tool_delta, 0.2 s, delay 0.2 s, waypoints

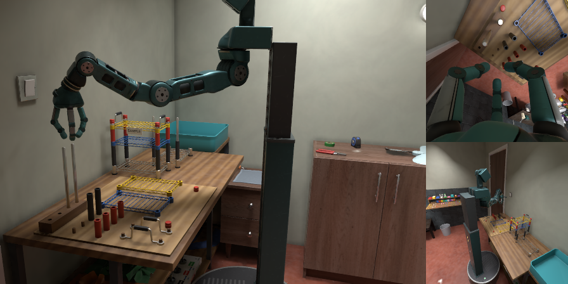R -467 284 1191, 2 100 -2, 100 -3 -8, 32, tips 0 -24 153, 21 12 153, -21 12 153. Base. Camera 603, 0 24 97, 100 -2 0

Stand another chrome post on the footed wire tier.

R524459521503502510501t500501500i500500500m500500500
